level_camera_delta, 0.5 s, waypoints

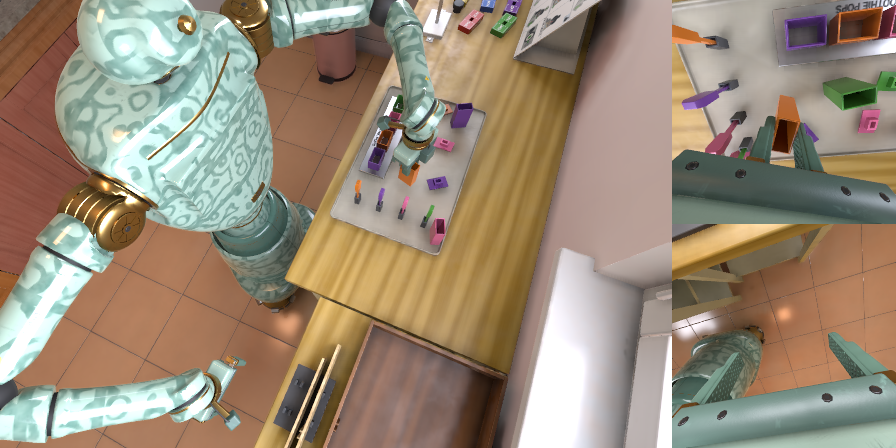R -325 902 -58, 0 100 0, -45 0 -90, 110. L 137 801 468, 1 100 -1, 68 0 74, 23. Base. Camera 1696, -7 93 36, 100 7 0

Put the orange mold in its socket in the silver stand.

R500500500 L474483568500569500497 B500500500
